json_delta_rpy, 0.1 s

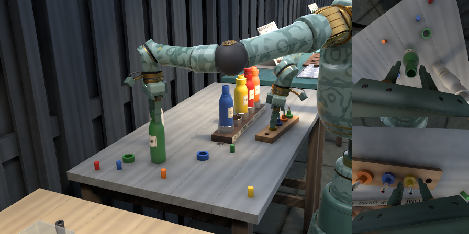R 298 123 49, 16 11 -98, -56 83 1, 38. L 445 581 166, 0 -1 -100, 93 -38 0, 48. Base. Camera -559 1363 593, 71 -62 -32, -67 -74 -5

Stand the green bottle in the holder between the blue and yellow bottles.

{"right": {"grip": 0.00}, "left": {"position": {"x": 0.5, "y": -0.4, "z": 0.7}, "grip": 0.04}}
